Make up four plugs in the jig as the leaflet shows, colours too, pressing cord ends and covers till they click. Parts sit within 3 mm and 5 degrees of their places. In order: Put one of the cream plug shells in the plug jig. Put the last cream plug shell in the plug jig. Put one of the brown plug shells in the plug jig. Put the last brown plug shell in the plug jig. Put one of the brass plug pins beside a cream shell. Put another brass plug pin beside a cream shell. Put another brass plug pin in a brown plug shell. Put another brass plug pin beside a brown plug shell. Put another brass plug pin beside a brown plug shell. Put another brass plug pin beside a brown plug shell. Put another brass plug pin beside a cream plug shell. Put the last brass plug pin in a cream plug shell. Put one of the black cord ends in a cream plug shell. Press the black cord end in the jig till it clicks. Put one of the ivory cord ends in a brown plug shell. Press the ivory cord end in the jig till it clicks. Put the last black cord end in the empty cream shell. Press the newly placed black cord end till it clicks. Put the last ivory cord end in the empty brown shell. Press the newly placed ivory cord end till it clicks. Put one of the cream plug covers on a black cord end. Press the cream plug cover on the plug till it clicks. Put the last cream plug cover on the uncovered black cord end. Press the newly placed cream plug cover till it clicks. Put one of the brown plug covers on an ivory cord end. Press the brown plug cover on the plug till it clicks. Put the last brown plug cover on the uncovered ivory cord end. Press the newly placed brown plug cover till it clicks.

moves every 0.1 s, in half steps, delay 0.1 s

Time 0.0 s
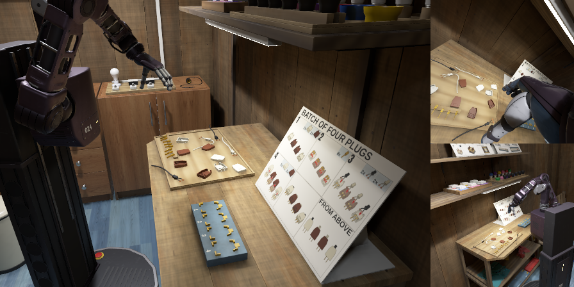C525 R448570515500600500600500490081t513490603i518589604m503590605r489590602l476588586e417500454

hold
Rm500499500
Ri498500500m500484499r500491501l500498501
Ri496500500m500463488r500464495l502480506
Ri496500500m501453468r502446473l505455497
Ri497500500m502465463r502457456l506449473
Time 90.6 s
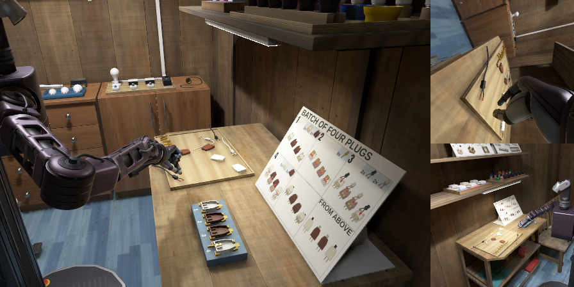C525 R468627476558579519484488598002t513529605i513550605m506536563r492534556l482533550e430582383

R453500628497496490500
R453498626497494490500
R452500624498494492500
R455502619498496492500
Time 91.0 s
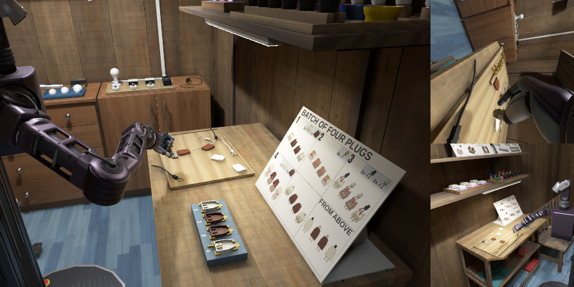C525 R458627502563576519480491598002t513529605i513550605m506536563r492534556l482533550e439595405

R459502610498496492500
R464508592498496492500
R471524570
R481538544499498496500e488520542
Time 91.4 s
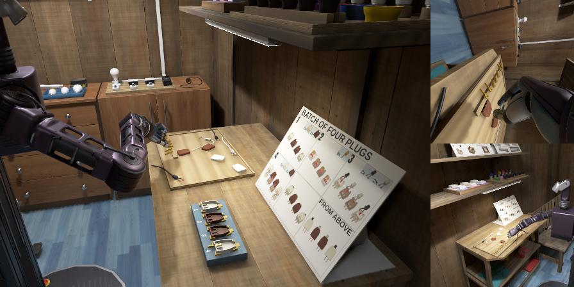C525 R450628525566573520477494597002t513529605i513550605m506536563r492534556l482533550e441603429

R490538523
R496530509
R498518501
hold
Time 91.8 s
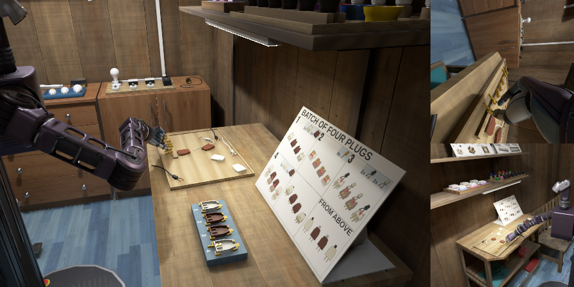C525 R448635531567572520476495597002t513529605i513550605m506536563r492534556l482533550e438607435

hold
hold
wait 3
R498506501
R498512501502498499500
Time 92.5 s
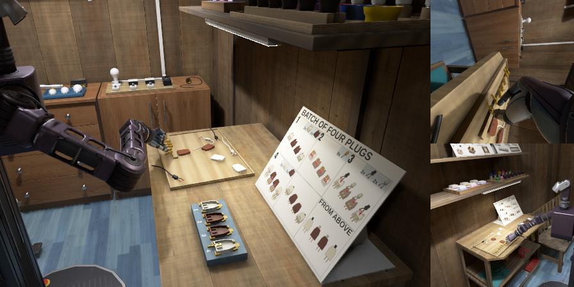C525 R448636531567572520476495597002t513529605i513550605m506536563r492534556l482533550e438607434

R498516501
R498516501
R496516501
R496514501
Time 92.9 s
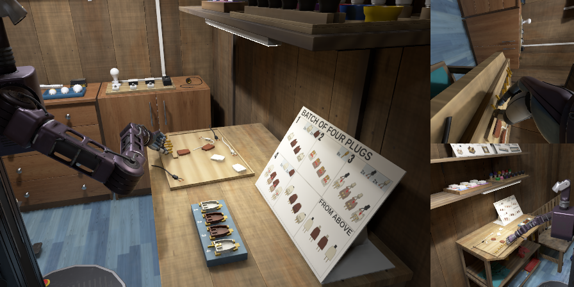C525 R448639531567571522475494597002t513529605i513550605m506536563r492534556l482533550e437609434

R498512501
hold
R498504501
Rt501499500
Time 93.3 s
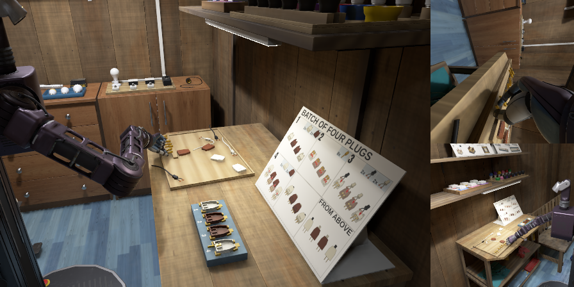C525 R448641531567571522475494597002t512529604i513550605m506536563r492534556l482533550e436610433

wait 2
Rt502504500i500496500
hold
Rt501505500i500496500
Rt501505500i500495500
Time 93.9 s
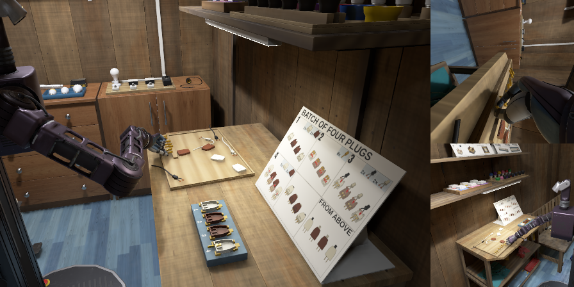C525 R448641531567571522475494597000t511531604i513548605m506536563r492534556l482533550e436610433

Rt501505500i501495500
R501502502t501502499i500497499
Rt501503499i501495498m500500498r500500499l500500499
Ri501496498r500500498l500500498
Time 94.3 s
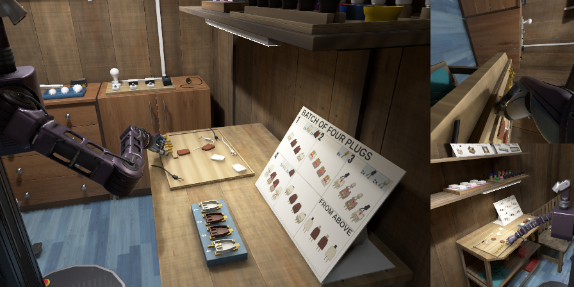C525 R448641531567571522475494597000t512534604i514545606m506536562r492534556l482533550e436610433

R500498500i500498499m500500497
R500492500t502504499r500500498l500500498
R498482501
R499470502
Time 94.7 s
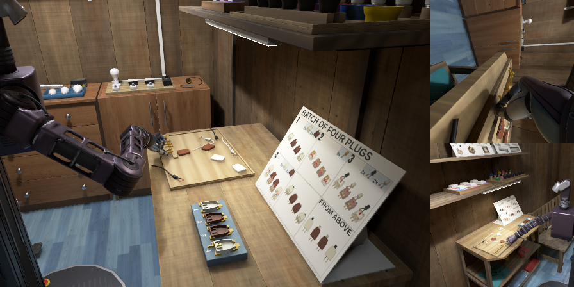C525 R448640531567571522475494597000t512533605i514543605m506537559r492534553l482533548e437609434

R499470502
hold
R498496501
hold
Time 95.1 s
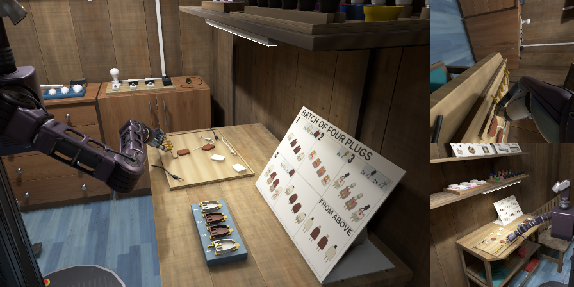C525 R448636531567571522475494597000t512533605i514543605m506536559r492534553l482533547e438607434

hold
R499476496
R504454484
R517452448501502504500
R530466411500502506500
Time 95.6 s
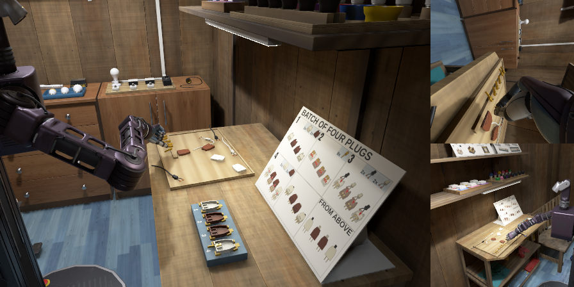C525 R449630528567571522475494597000t512533605i514543605m506536559r492534553l482533547e439605433

R542482383500502506500
R543494375500502508500e490452368
R545498372500504508500e480444369
R545500372498504509500
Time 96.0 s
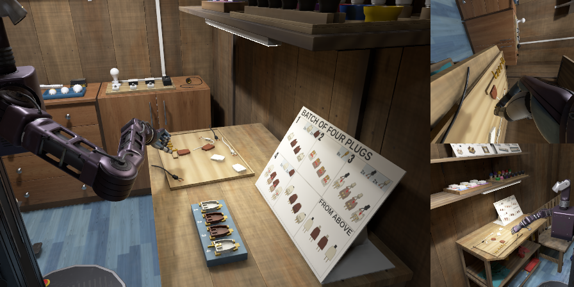C525 R457627504563575521477492597000t512533605i514543605m506536559r492534553l482533547e440597410

R546500370498502509500
R544498370500502508500
R544498370500504508500
R545498374500504506500
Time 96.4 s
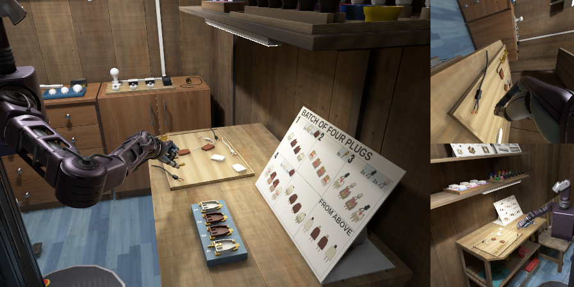C525 R467627477559578520480491597000t512533605i514543605m506536559r492534553l482533547e432584386

R546500376498502507500
R543500379498502509500
R543500381498504509500
R544500377500504508500
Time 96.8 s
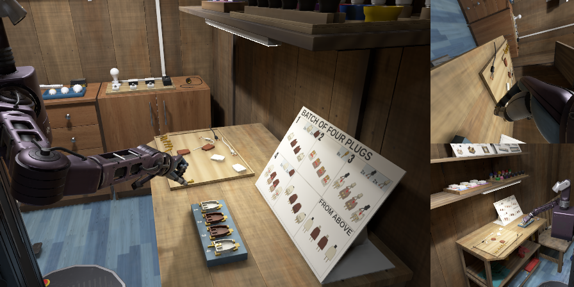C525 R476627451555582518482491598000t512533605i514543605m506536559r492534553l482533547e421572372

R543498373500502508500
R543498375500502506500
R545498374500502506500
R546498376500502508500
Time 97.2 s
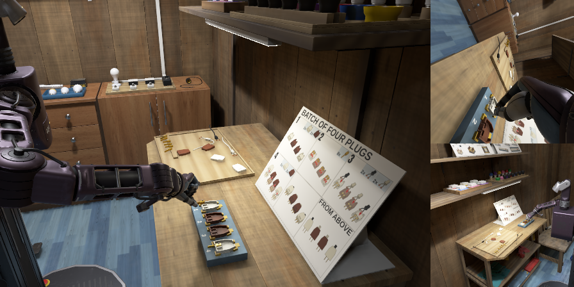C525 R485627425551584516485490598000t512533605i514543605m506536559r492534553l482533547e414569367

R542498383500502506500
R536500400498502507500
R529508420497502505500
R523520438497502505500
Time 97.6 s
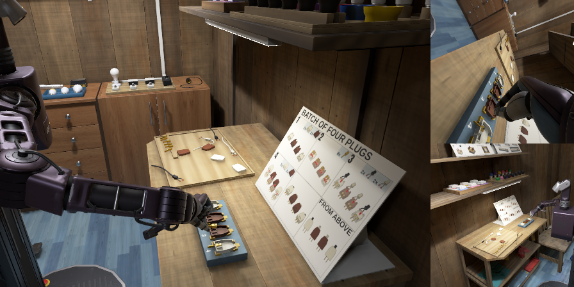C525 R494627401547587516487489599000t512533605i514543605m506536559r492534553l482533547e415570368

R514530465
R505532486
R499524498
hold
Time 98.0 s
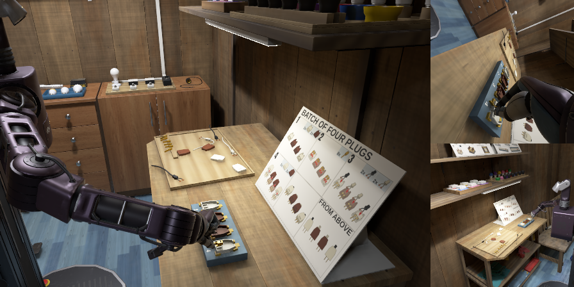C525 R496633394546588515487489599000t512533605i514543605m506536559r492534553l482533547e420574371

hold
hold
hold
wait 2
R499502502504502499500
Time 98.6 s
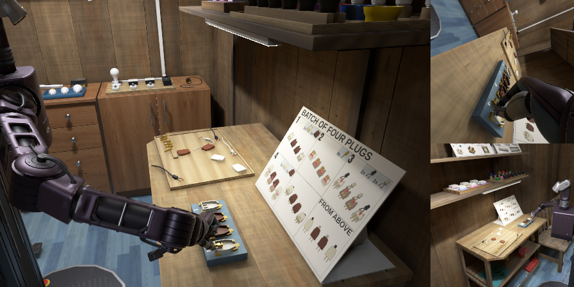C525 R496634394546588515488490599000t512533605i514543605m506536559r492534553l482533547e420575371

R499504502508502498500
R499506502506502498500
R499506502
R496504501
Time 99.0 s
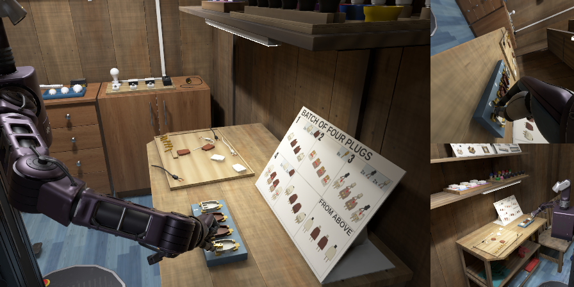C525 R496635395547587517489486598000t512533605i514543606m506536559r492534553l482533547e420576371

R496504501
R496502501
R497502503
R499502502
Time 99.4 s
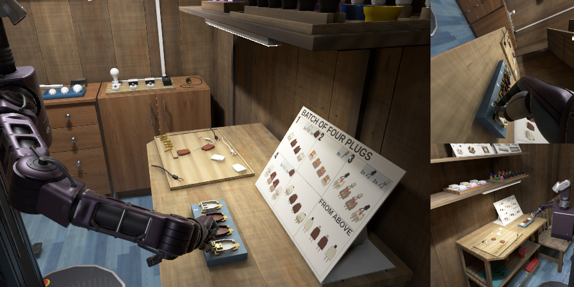C525 R496636394547587517489486598000t512533605i514543606m506536559r492534553l482533547e420576371

R499502502
R501502502501498502500
R501500502499498502500
hold
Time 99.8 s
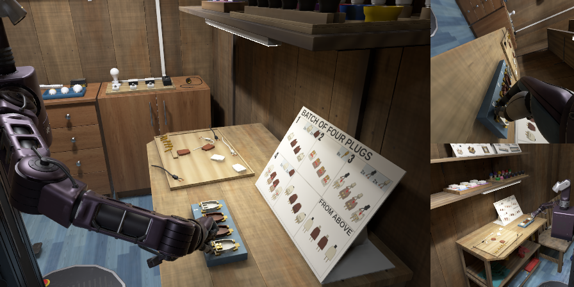C525 R496637394546587518488486598000t512533605i514543606m506536559r492534553l482533547e420577372

hold
R498498501t500504499i500499500m500500499
R500496500t500501500i500499500m500500499
Rt500499500i500501500m500500501
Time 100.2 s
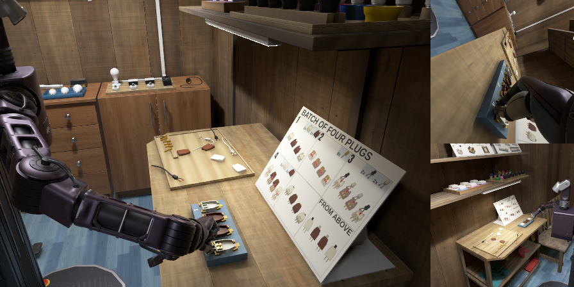C525 R496637394545587517488487598000t513533605i514544606m506537559r492534553l482533547e420577372

R500496500t500496500i500503500m500500501
R498496501t500496500
hold
Rt501500500i499505501
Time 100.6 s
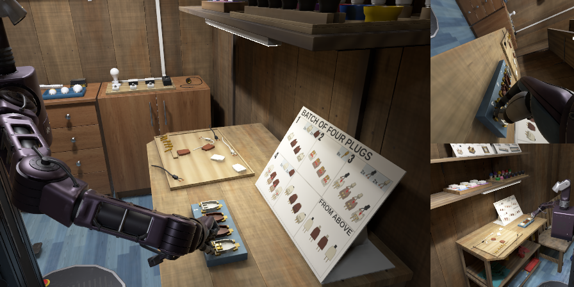C525 R496636394545587517488487598000t512529605i514543606m506536559r492534553l482533547e421577372

R499498502
Rt500501500i499505500
Rt500501500i500504500m500500501r500500501l500500501
Ri500503500m500500502r500500502
Rt500499500i500505500m500500502l500500501
R498496501i499505500m500500502r500500502l501500501
Ri499505500l501500501
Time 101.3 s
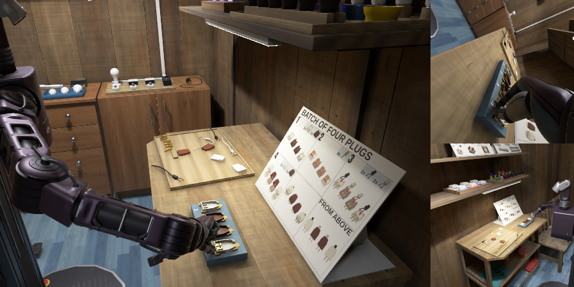C525 R496636394545587517488487598000t513530605i514545606m506536561r492534554l482533548e420576372

Ri499504499l500500501
Rl500500501
Ri500503499
hold
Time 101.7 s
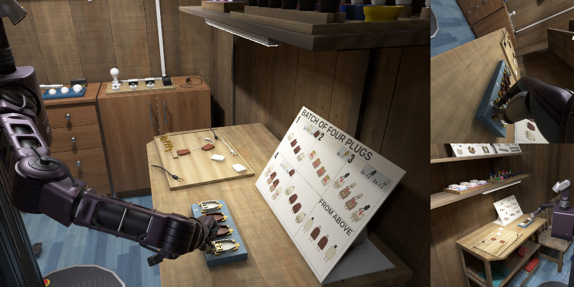C525 R496636394545587517488487598000t513529605i513547605m506536562r492534556l482533550e420576372

hold
R499494502
R499488502
R498482501
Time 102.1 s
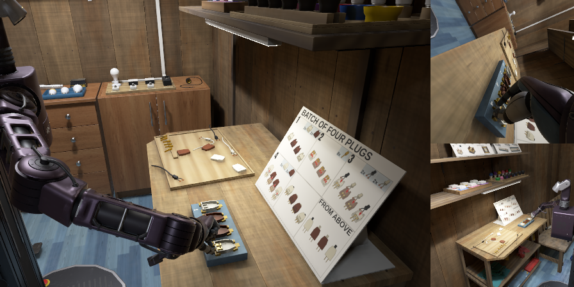C525 R496635394545587517488487598001t513529605i513549605m506536562r492534556l482533550e420576372

R498480501
R498484501
hold
R499498502
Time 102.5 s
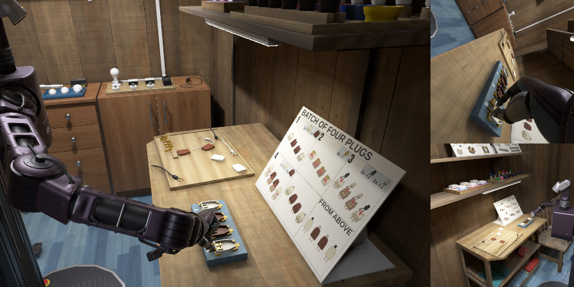C525 R496632394545587517488487598001t513529605i513549605m506536562r492534556l482533550e419575371

R499500502501500502500
hold
hold
R494480516499500498500i500501500
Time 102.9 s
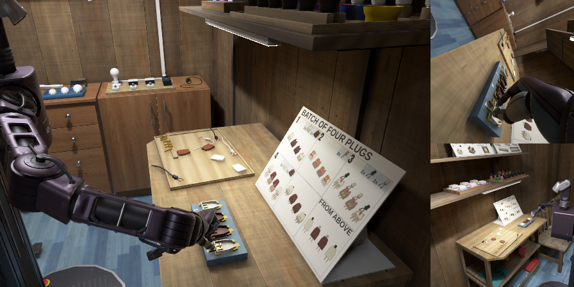C525 R496632394545588517488486598001t513529605i513549605m506536562r492534556l482533550e420575371

R486466535
R473470571499498496500
R464486605500496494500
R457496625500496492500
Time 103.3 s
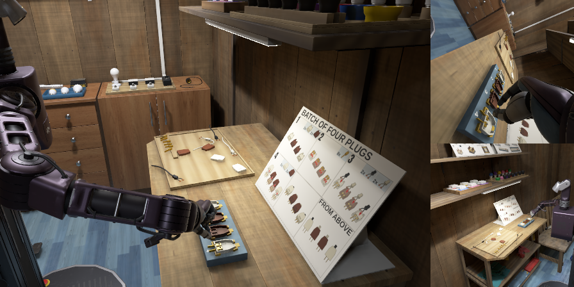C525 R494628401546587517488487598002t513529605i513550605m506536562r492534556l482533550e416571368

R452500633500498492500
R451500637500498492500
R451500637502496491500
R453500636502496491500
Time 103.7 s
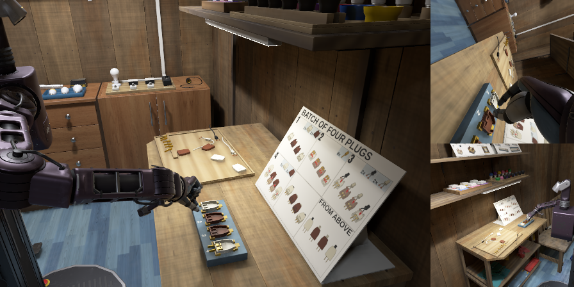C525 R483627431551584517485489598002t513529605i513550605m506536562r492534556l482533550e415571367

R453500636500496492500
R452498633500496494500
R452498631500496494500e552528546
R452500631500498492500
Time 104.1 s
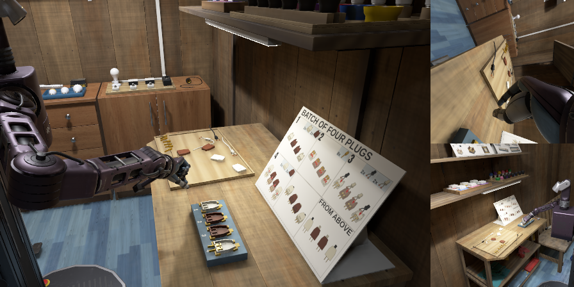C525 R475627455555582519482489598002t513529605i513550605m506536562r492534556l482533550e421575372

R453498635499498490500
R455498634502500491500
R455498634502500491500
R453500635500498492500
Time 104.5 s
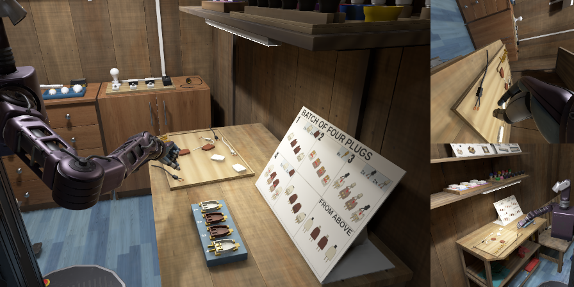C525 R465627482559578520479491597002t513529605i513550605m506536562r492534556l482533550e432586387

R452500633500498492500
R454500630499498490500
R452498631499498490500
R456500621498498492500
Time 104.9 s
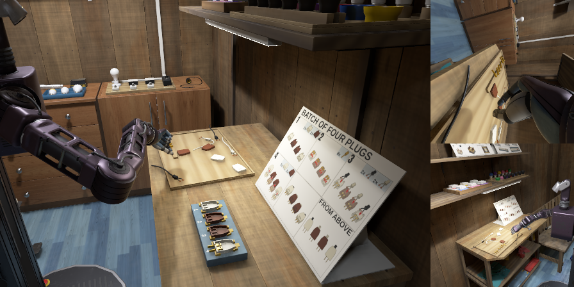C525 R455627513564574521478492597002t513529605i513550605m506536562r492534556l482533550e440602420

R459504610498498494500e497520615
R467520587500498494500e490516587
R477534562500498494500e484520558
R486542535e483524529
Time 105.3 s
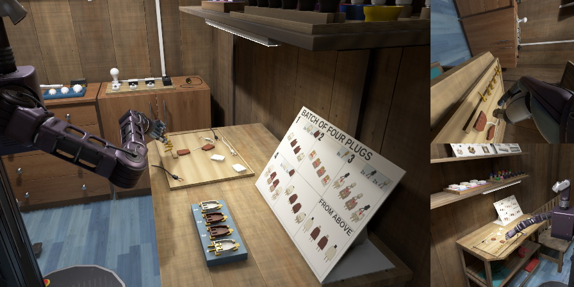C525 R448628533566572521477494597002t513529605i513550605m506536562r492534556l482533550e439605437

R493538514e486520508
R498524501e491512498
Re497506497
hold
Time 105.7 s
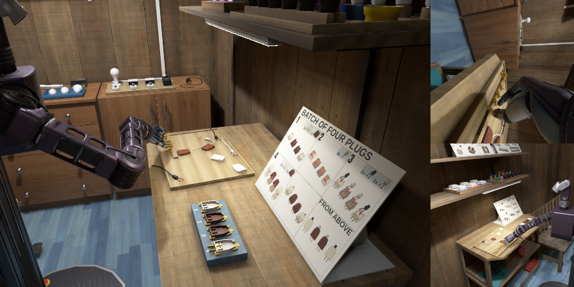C525 R447636537567571521476494597002t513529605i513550605m506536562r492534556l482533550e436609441

R498500501
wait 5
R498506501
R498512501500498500500
R496518501
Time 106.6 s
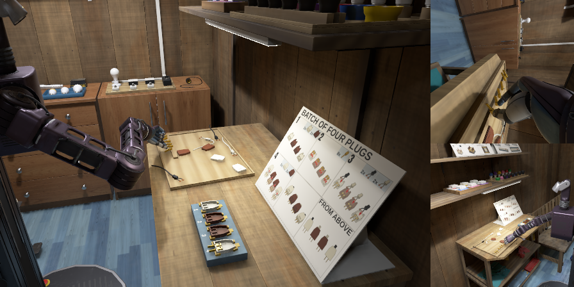C525 R447637537567571521476494597002t513529605i513550605m506536562r492534556l482533550e436610440

R498518501
R498516501
R498514501
R498512501
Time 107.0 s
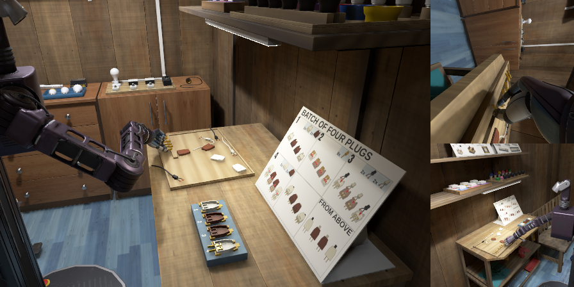C525 R447640537567571522475494597002t513529605i513550605m506536562r492534556l482533550e435611440

R498508501
R498504501
hold
hold
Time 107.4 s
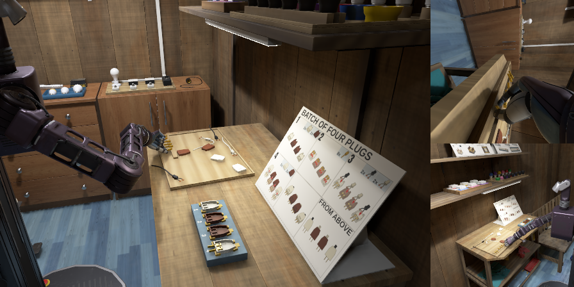C525 R446641537567571522475494597002t511529605i513550605m506536562r492534556l482533550e434612439

Rt501506500i500496500
hold
Rt502507499i501495500
Ri501494500
hold
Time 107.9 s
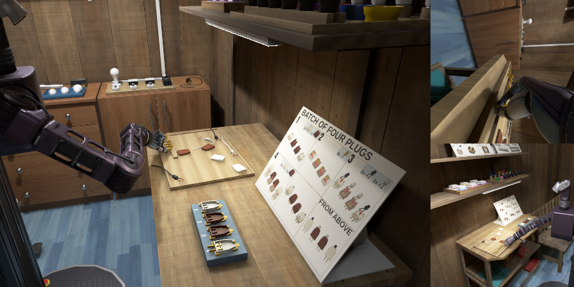C525 R446641537567571522475494597000t512535605i513547606m506536562r492534556l482533550e434612439

R500502500500500500500t501504499i501496498m500500499r500500499l500500499
R500500500m500500498r500500498l500500498
R500494500t501506499i501495498m500500497
R500482500t500504499r500500498
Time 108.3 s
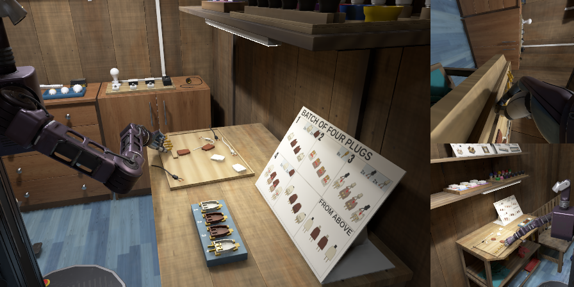C525 R446641537567571522475494597000t512536604i514547606m506537561r492534554l482533549e434612439

R498470501m500500498l500501499
R496470501
hold
hold
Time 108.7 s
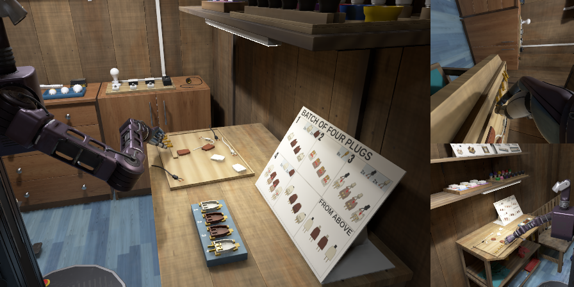C525 R446636537567571522475494597000t512536605i514546606m506537559r492534553l482534547e436610440

hold
R501474496
R506452484501500502500
R521452445501502504500
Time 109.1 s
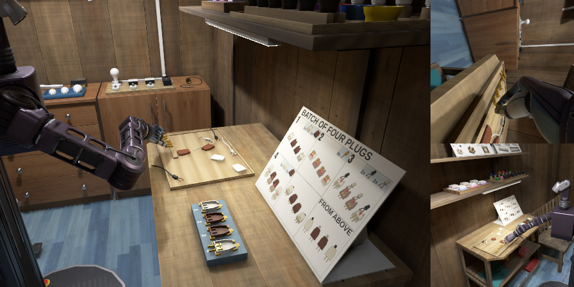C525 R447633536567571522475494597000t512536605i514546606m506537559r492534553l482534547e437609440

R533468406502502506500
R543482379500502508500
R547492372501502510500e499454364
R550498367501502510500e487446359
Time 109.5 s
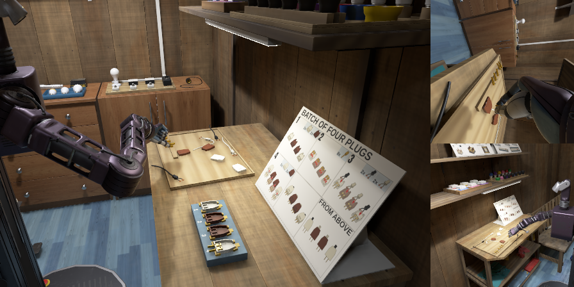C525 R454627517564574522476492597000t512536605i514546606m506537559r492534553l482534547e440603423

R547500365500502508500e476438362
R546500368500502508500t501505499i500496499r500501499
R548500369500504508500
R548500369500504508500
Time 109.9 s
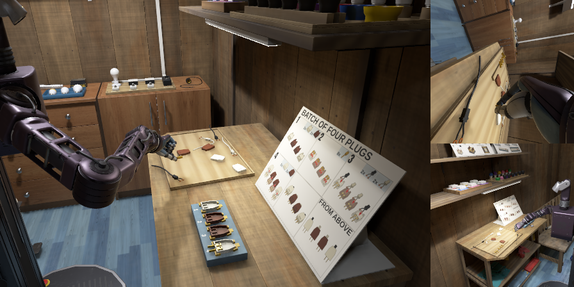C525 R464627489559578522478489597000t512536605i514546606m506537559r492534552l482534547e436591395

R548500369499502511500
R545500374499502511500
R546498378500504508500
R546500378500504508500
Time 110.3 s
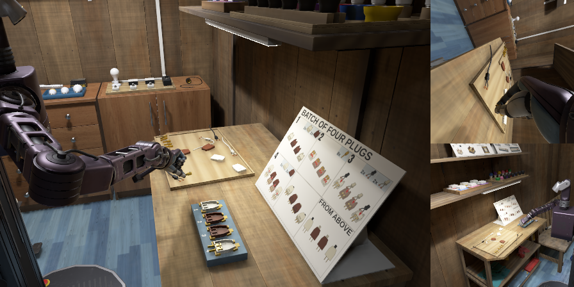C525 R474627462554581520481488597000t512536605i513547606m506537559r492535552l482534547e426576377

R547500372500504508500
R545498372500502508500
R547496372502502508500
R545496381502502508500
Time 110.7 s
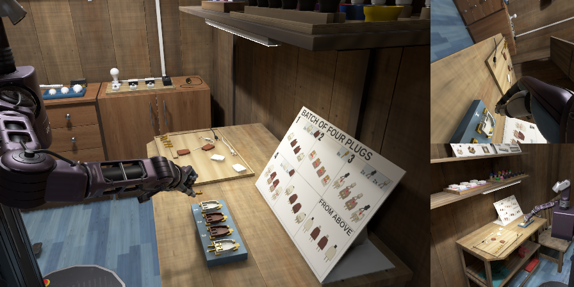C525 R483627435550584519484487598000t512536605i513547606m506537559r492535552l482534547e417571369

R538500395500502508500
R531510415
R524520436499502504500
R513530463
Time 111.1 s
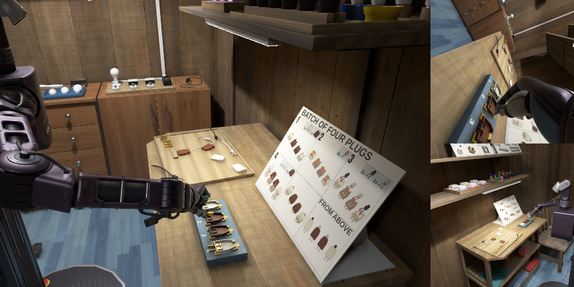C525 R492629413546587520486485598000t512536605i513547606m506537559r492535552l482534547e416572368

R505534486
R499524498
R499510502
hold
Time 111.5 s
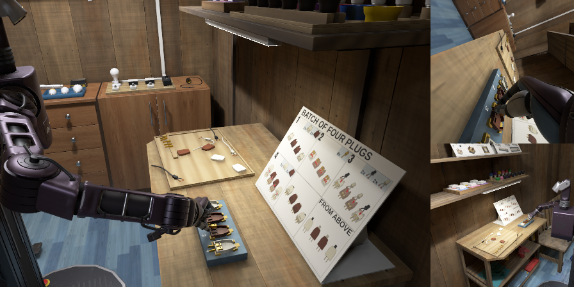C525 R493634410546587519487485598000t512536605i513547606m506537559r492535552l482534547e418574370

hold
hold
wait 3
R500498500504496501500
R499500498506494500500
